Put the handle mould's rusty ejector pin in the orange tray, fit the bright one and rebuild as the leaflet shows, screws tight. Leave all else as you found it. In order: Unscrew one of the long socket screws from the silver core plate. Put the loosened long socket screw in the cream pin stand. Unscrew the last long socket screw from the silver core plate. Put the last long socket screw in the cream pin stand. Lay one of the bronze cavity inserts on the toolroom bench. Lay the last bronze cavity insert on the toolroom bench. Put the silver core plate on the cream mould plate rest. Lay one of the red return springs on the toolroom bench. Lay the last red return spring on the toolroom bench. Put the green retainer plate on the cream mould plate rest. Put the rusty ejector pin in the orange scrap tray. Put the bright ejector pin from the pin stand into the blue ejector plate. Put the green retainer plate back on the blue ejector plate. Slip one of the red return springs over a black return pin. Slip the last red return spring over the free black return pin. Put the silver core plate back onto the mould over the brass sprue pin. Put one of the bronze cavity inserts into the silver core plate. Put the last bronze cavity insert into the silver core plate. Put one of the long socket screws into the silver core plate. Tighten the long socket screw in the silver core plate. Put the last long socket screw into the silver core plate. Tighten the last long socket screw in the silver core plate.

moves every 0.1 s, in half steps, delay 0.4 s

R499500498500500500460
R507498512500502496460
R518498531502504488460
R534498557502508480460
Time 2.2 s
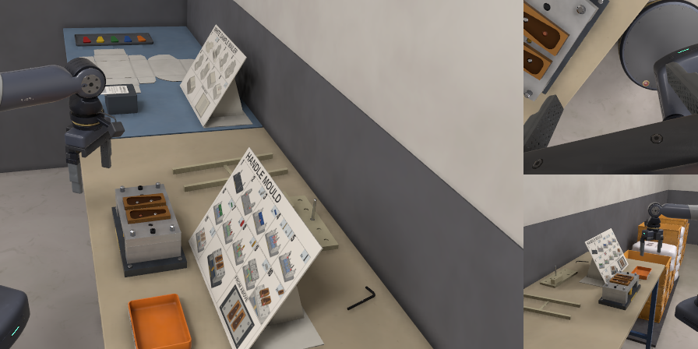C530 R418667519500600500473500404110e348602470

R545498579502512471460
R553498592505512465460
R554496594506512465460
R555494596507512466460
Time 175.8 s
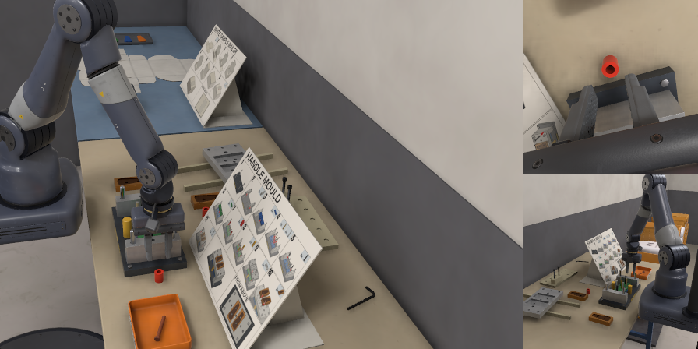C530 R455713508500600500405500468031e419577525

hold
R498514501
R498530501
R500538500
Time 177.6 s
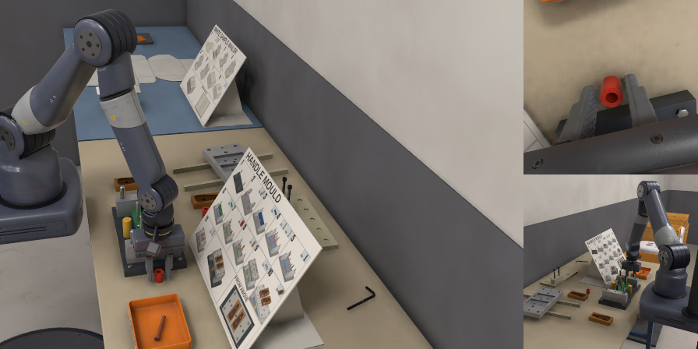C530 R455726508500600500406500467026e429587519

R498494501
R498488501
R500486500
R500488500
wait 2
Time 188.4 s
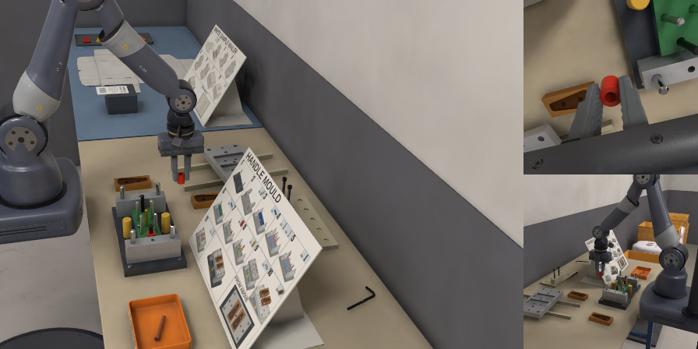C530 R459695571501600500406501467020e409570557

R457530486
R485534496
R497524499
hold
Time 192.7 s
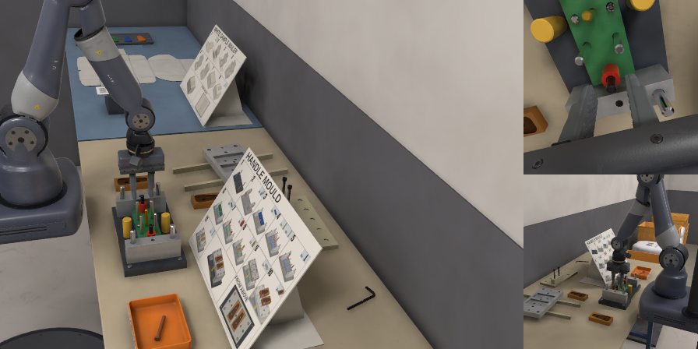C530 R436703564501600500406500467032e405568555

R544498557500464500500
R543498560500464500500
R543500558500464500500
R543500558502464499500
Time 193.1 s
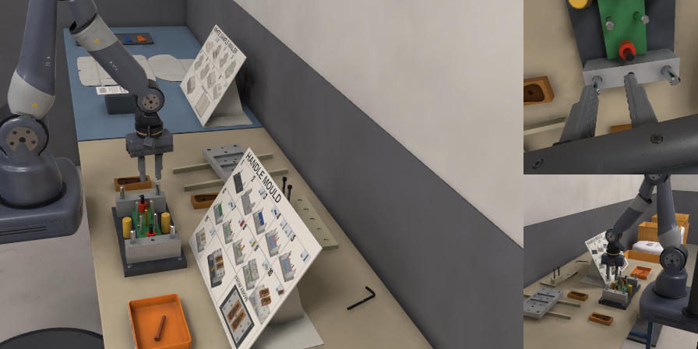C530 R442696572500600500412500452025e397565555

R544502557502462499500
R544504557502462499500
R544508557502464499500
R543512558500466500500
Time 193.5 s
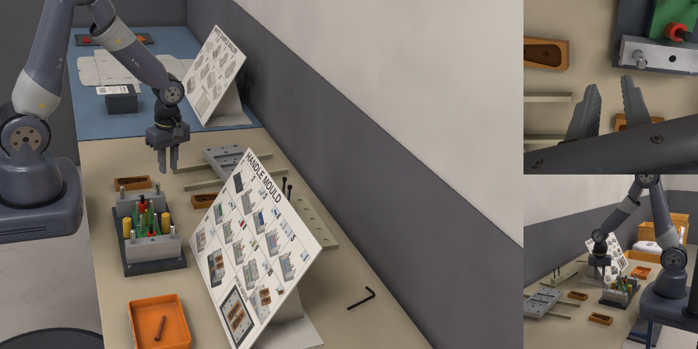C530 R451696585500600499429499430024e404569562

R543516560500464500500
R543516558502464499500
R542516556502464499500
R542514556500464500500
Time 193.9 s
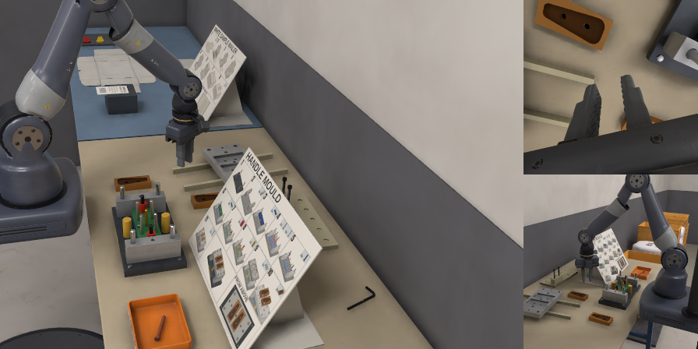C530 R461697598500600500451500413024e411573569

R544514557500462500500
R544516557502462499500
R543516558502464499500
R543514558502464499500
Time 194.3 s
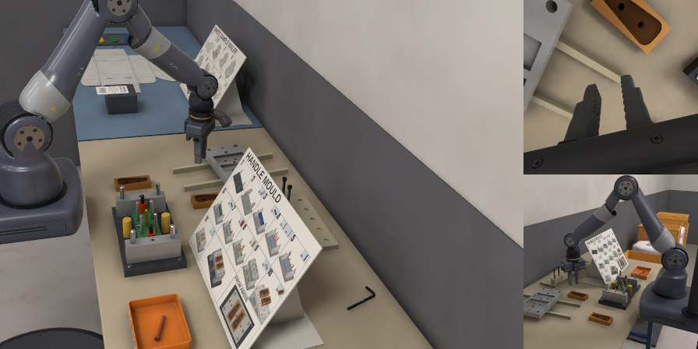C530 R471701611500600500477500403024e419581577

R543514558502464499500
R542516556502464499500
R542516556500464500500
R540514552499466498500
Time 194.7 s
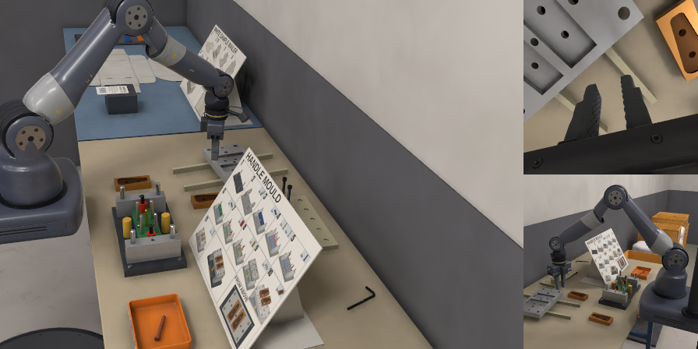C530 R480705624500600500506500400024e426591585

R530510539501474497500
R520506526502482499500
R510500513
hold
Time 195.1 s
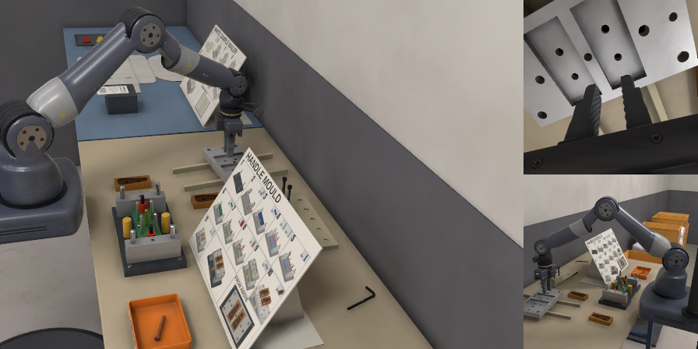C530 R490709637499600499533500406024e432603592

R499498498
hold
hold
hold
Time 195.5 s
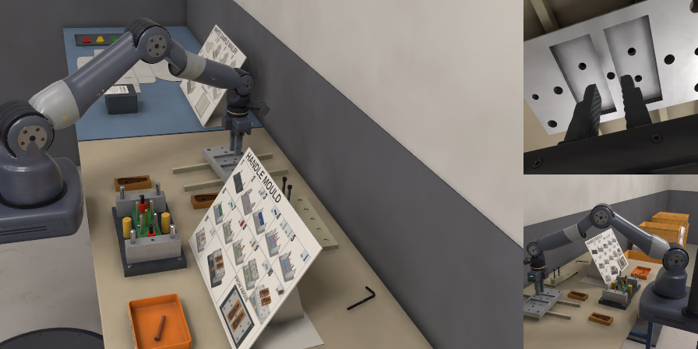C530 R494710643500600500543500410024e435610596

R498498496
hold
R497496497
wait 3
R499514498
R501532497
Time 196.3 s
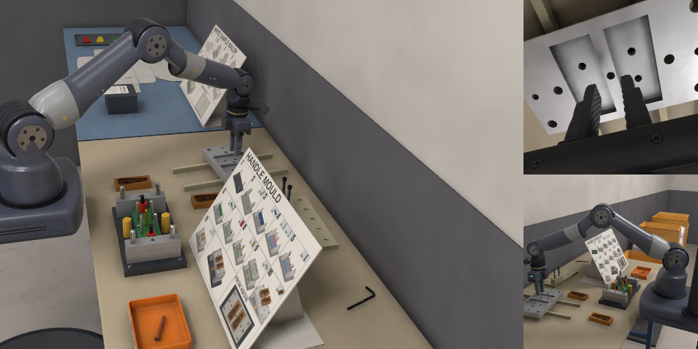C530 R494710642500600500543500410024e435610596

R501542497
R499538498
R497528497
R498516496
hold
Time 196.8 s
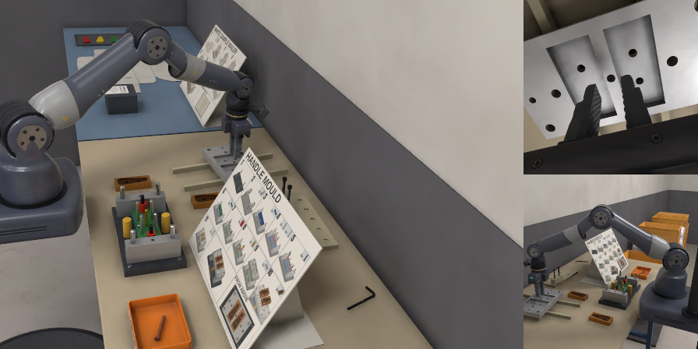C530 R494714642500600500543500410024e436612596

R499500498
R499498498500498500476
hold
hold
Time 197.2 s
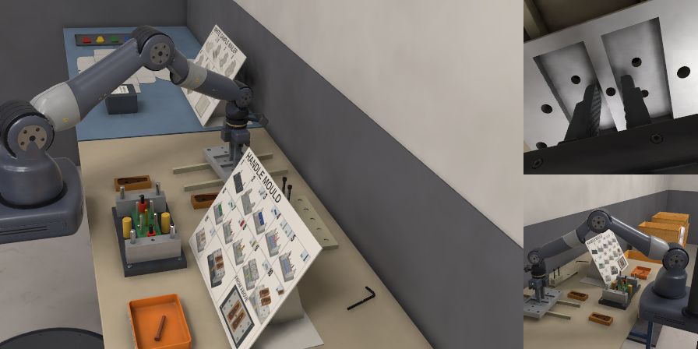C530 R494720642500600500543500410024e437616597

hold
hold
R499492498
R499486498
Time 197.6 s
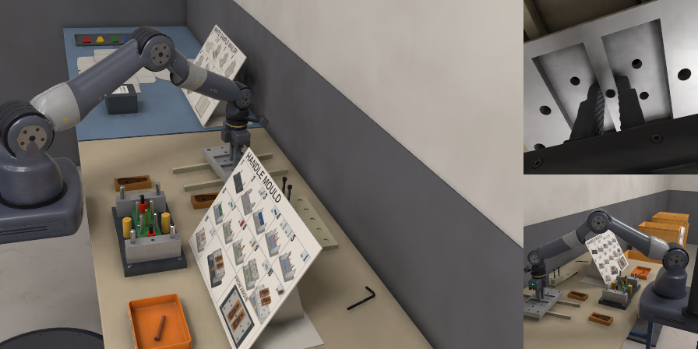C530 R494721642500600500544500410014e437616598

R498482496
R499478498
R500478500
R500482500
hold
R499480498
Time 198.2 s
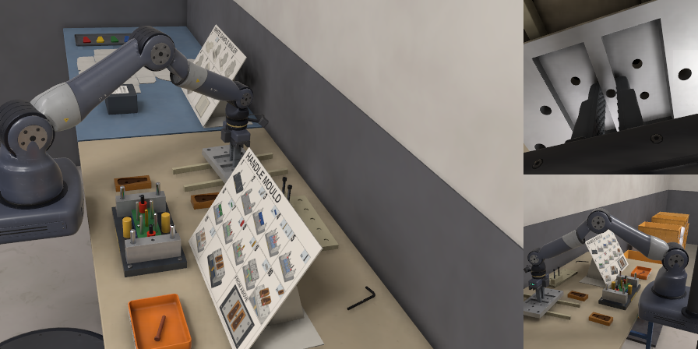C530 R494720642500600500544500410014e437615597

R499480498
hold
R498486494
R491472484
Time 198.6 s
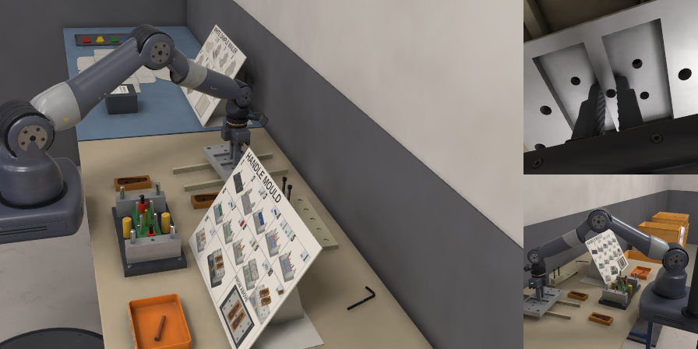C530 R494719642500600500544500410014e437615597

R483456470502502499500
R470448446
R458448422500504500500
R450450410498504501500
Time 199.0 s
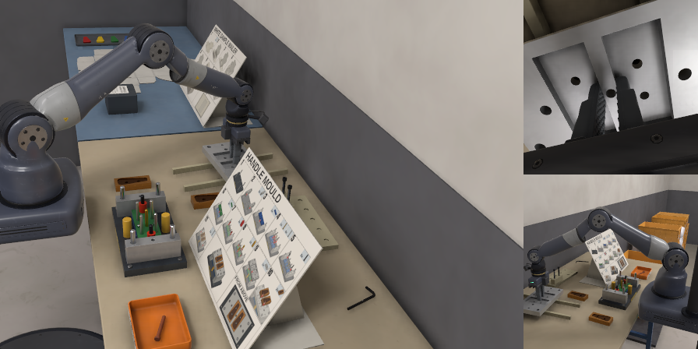C530 R494718642500600500544500410014e436614597

R450450410
R450450410498502501500
R451452412500504500500
R450454410500504500500
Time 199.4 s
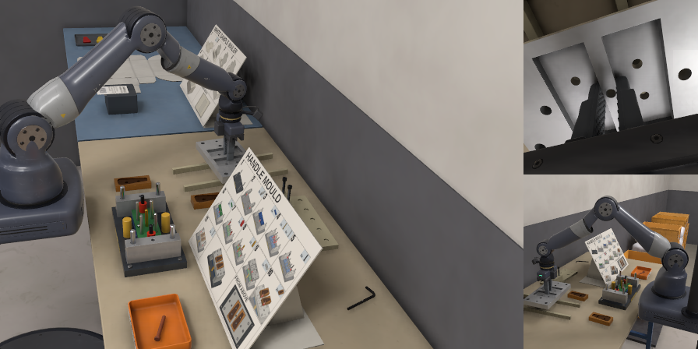C530 R488710631501600501542500409014e432600590

R450454410
R450458410499502503500
R449464409498504501500
R449474409498504501500
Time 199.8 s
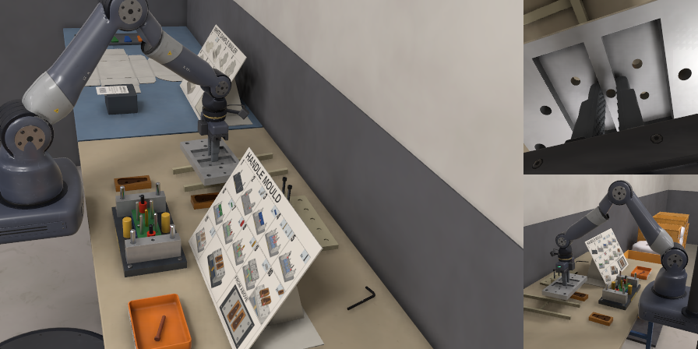C530 R477701612501600500540500408014e423584578

R447482408500504500500
R446488406
R446490406498504501500
R448490405
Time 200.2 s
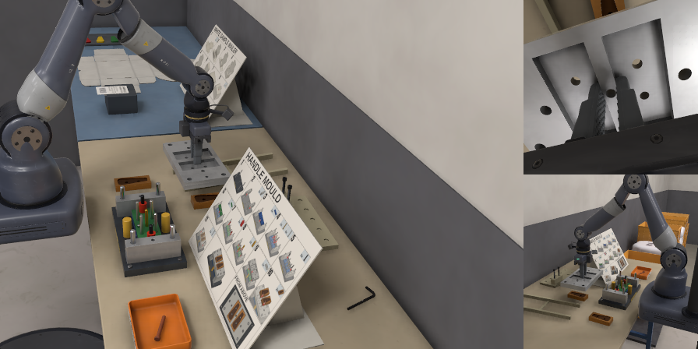C530 R467694593500600500538500407014e413574566

R448492405501504502500
R449496409
R452500414498504501500
R465508439
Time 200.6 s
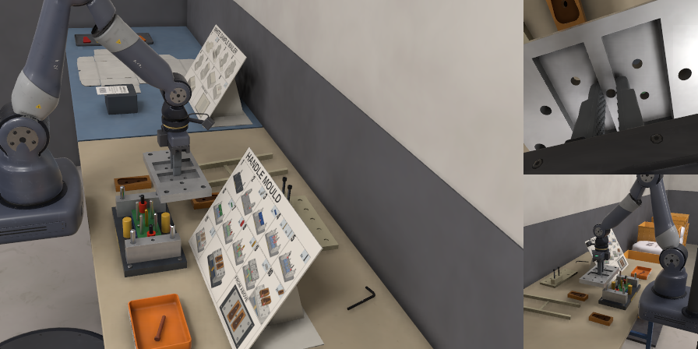C530 R455692572501600500536500407014e403567556

R478512464
R491506484
R498498494
hold
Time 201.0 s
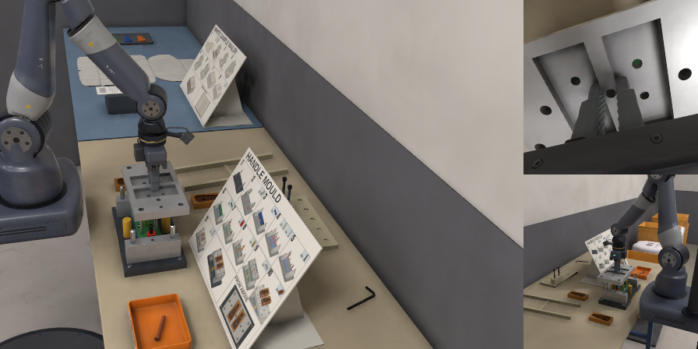C530 R444693552500600500533500406014e396564548

hold
hold
hold
hold
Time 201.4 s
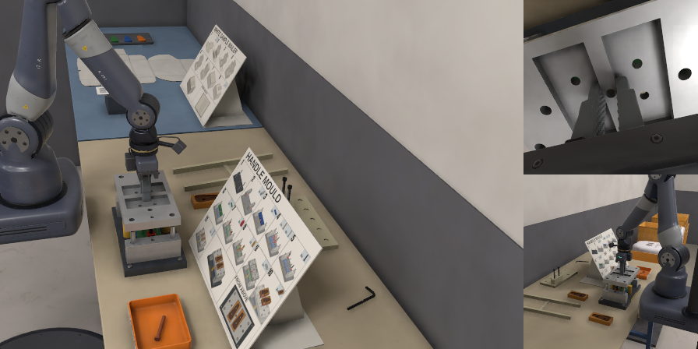C530 R442696548500600500533500406014e397565547

R500492500
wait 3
R498498501
R498508501
R497512499
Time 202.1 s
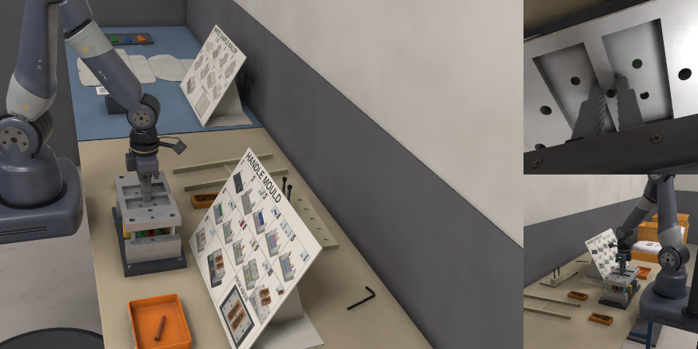C530 R442696548500600500533500406014e398565547

R499510498
R499508498
R499506498
R497500499
hold
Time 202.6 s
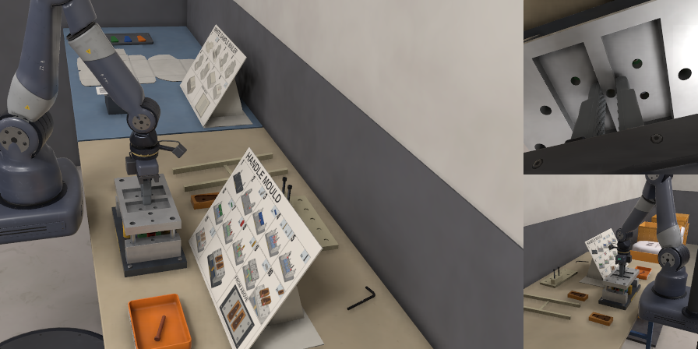C530 R442699548500600500533500406014e401566547

hold
R500498500
R500504500
R500508500
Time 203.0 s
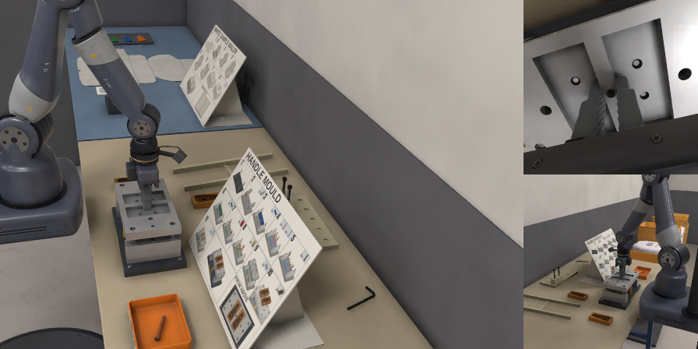C530 R442702548500600500533500406014e404567547

R499506498
R499504498
R497502499
hold
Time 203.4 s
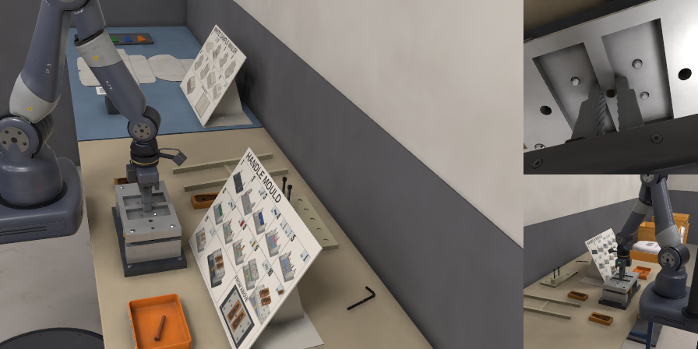C530 R442705548500600500533500406014e407568547

hold
R500494500
hold
R500502500500500500514
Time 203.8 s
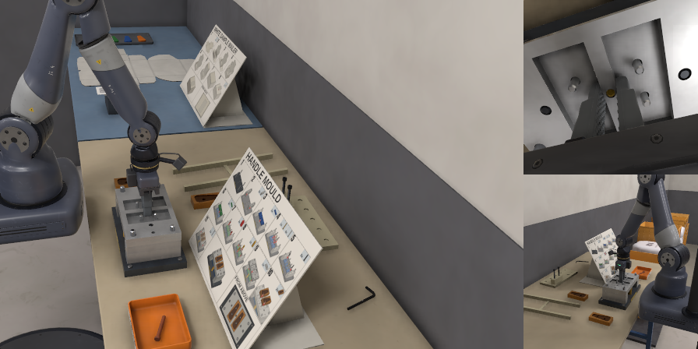C530 R442707548500600500533500406014e410569547

R500502500500500500509
hold
hold
R497498499
R497480499
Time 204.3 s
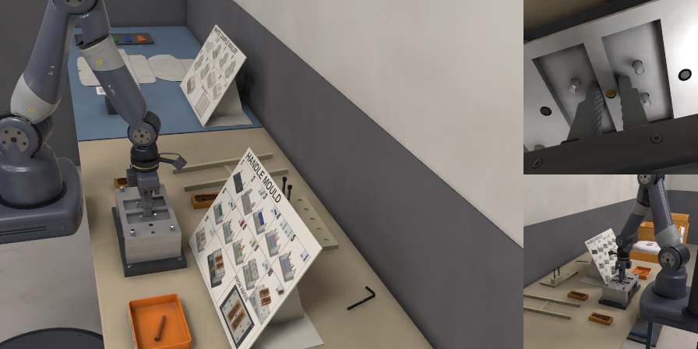C530 R442707548500600500533500406023e410570547

R498460501
R495452509
R490456522500500500529
R481470552
R473484577
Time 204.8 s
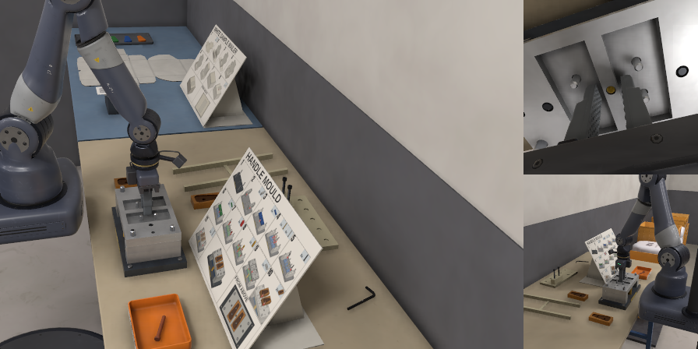C530 R442704548500600500533500406023e408569547

R469494590
R467498595
R467500595
R467502595
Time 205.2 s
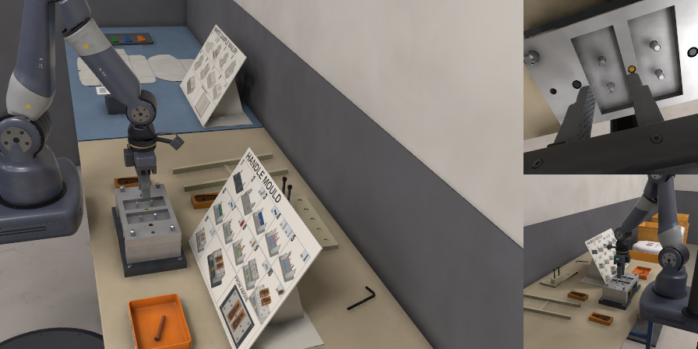C530 R439696556500600499533499406041e397565549

R466510593
R468520592
R470536587
R471548584
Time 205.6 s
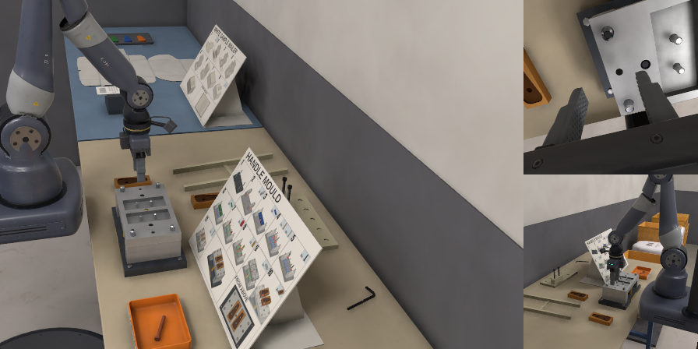C530 R431696579500600499533499406052e393564558

R473554579
R476552571
R480542554
R487528536
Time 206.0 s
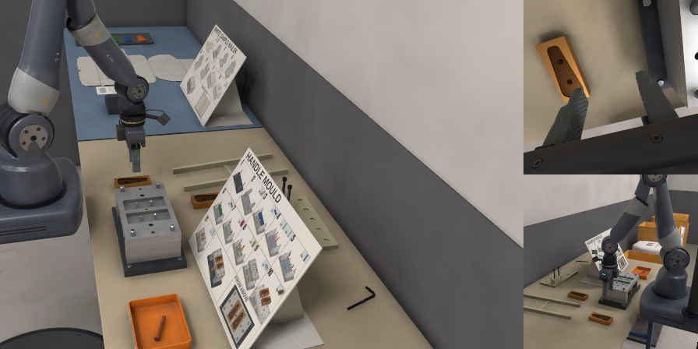C530 R425702597500600499533499406052e395567567

R495514518
hold
R499500498
hold
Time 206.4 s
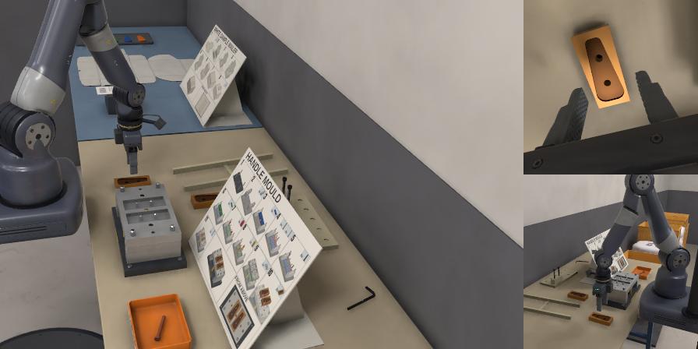C530 R419712612500600499533499406052e400575585

hold
hold
R501498497
hold
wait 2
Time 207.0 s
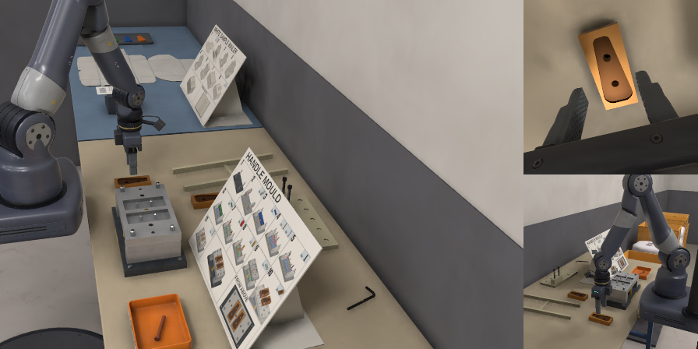C530 R419713612500600500533500406052e400576586

R501516497502502499500
R501536497
R499548498
R499548498
R499534498
R501518497
hold
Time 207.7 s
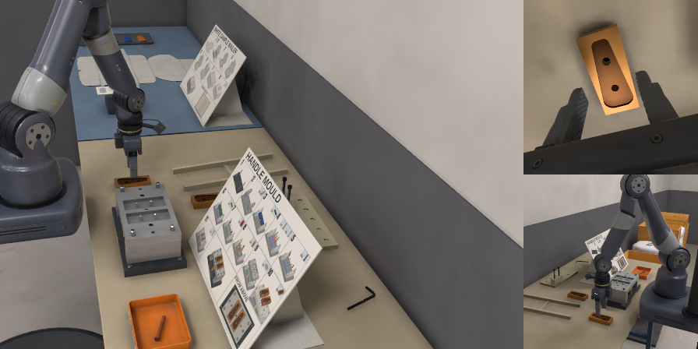C530 R419717612500600500532500405052e403578589

hold
R499498498500500500460
R499500498500500500460
R499500498500500500460
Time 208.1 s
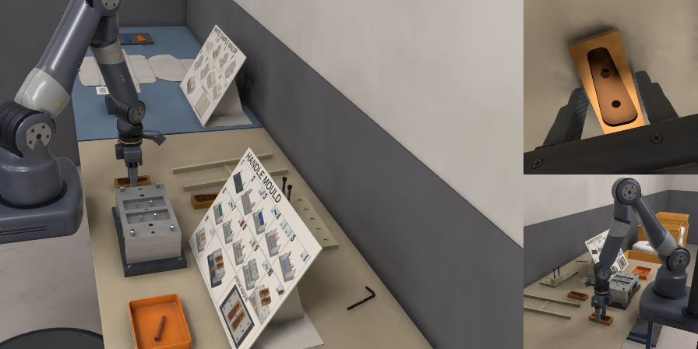C530 R419725612500600500532500405052e407584594

R499500498500500500490
R499498498500500500490
R499494498500500500490
R499488498
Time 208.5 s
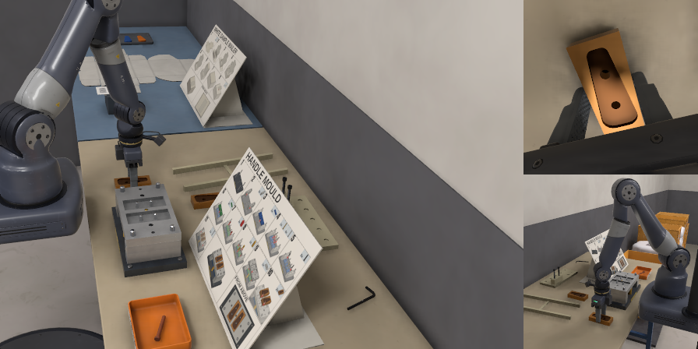C530 R419725612500600500532500405046e407584595

R499484498
R499484498
R501488497
R501488497
R499490498
hold
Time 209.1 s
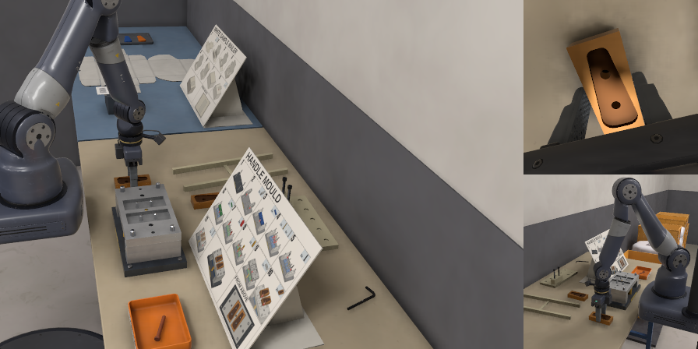C530 R419724612500600500532500405046e406583594

hold
hold
R503474488
R508450473
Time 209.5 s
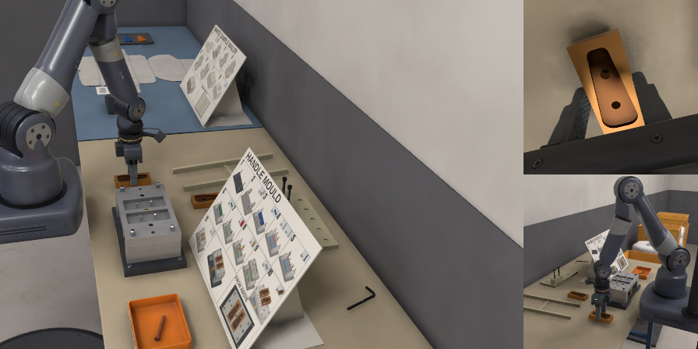C530 R419722612500600500532500405046e405582593

R515432450503500501500
R521424434
R523420427
R524420424501500502500
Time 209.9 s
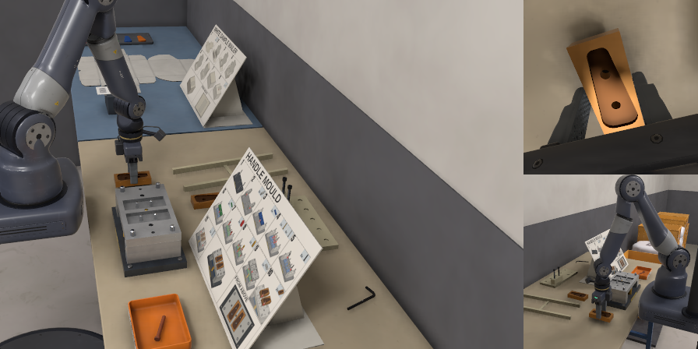C530 R420719611500600500532500405046e405580591

R526428419
R529440411501500502500
R531462406
R532480399501500502500
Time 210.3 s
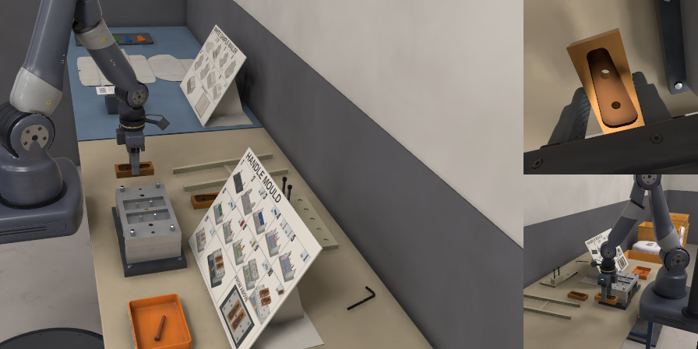C530 R425703597499600502532502405046e399569572

R535490395
R537492395501500502500
R538494396
R536498397501500502500
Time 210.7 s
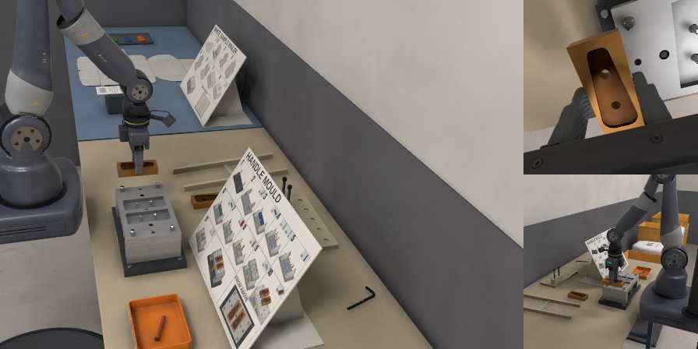C530 R431693577498600503532503405046e390563556

R533506405
R528516418
R518524451
R507528482
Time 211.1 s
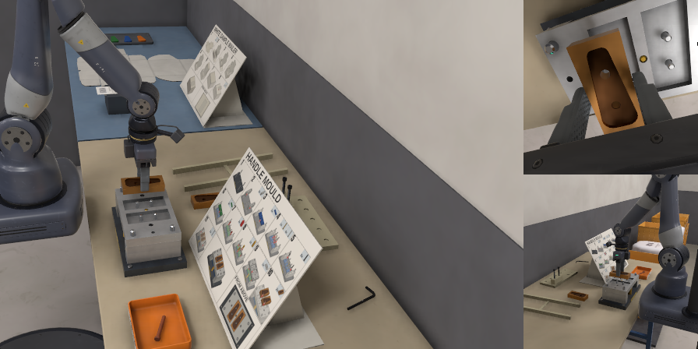C530 R439692554496600504532505405046e392563549

R501518497
R500504500
hold
hold
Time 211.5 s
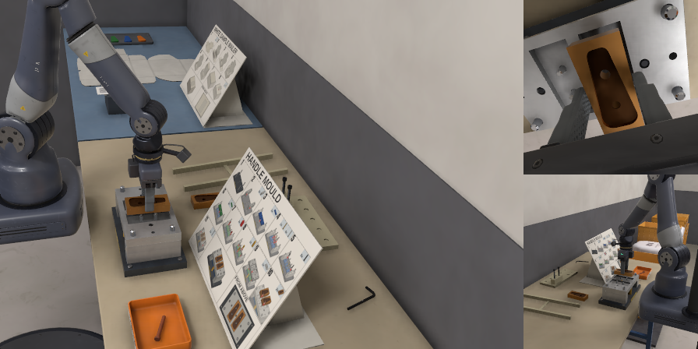C530 R444697540496600505532506405046e400566543

hold
hold
R498496501
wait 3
R500500500
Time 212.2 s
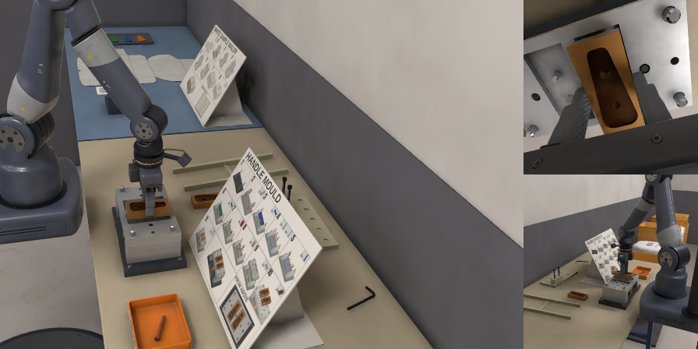C530 R444699540496600504532505405046e403567542

R500504500503498501500
R499506498
R499504498
R498502501
R500500500
